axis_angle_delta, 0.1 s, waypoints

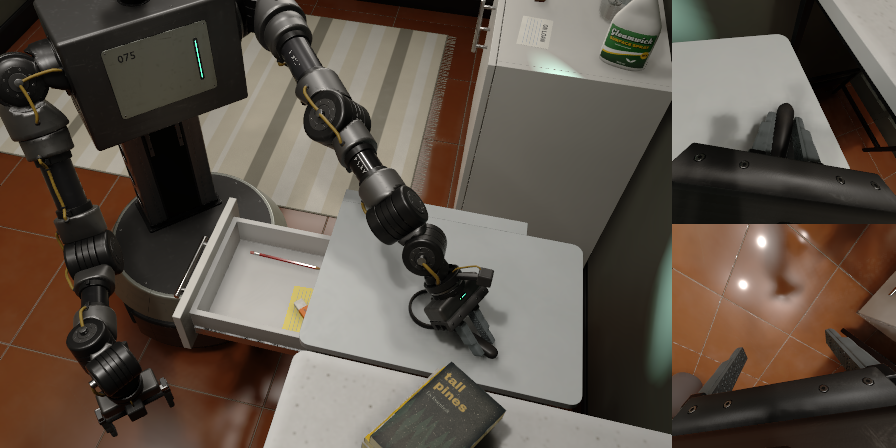R 578 -315 469, 0 0 -100, 0 100 0, 110. L 879 271 696, 69 20 -69, 28 -96 0, 24. Camera 1219 -238 1708, -54 33 -77, 51 86 0

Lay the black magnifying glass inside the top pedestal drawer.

right position: 0.0 0.0 0.0
left position: 0.0 0.0 2.8; rotation: -0.83 0.37 -0.42 0.3; gripper: 0.0
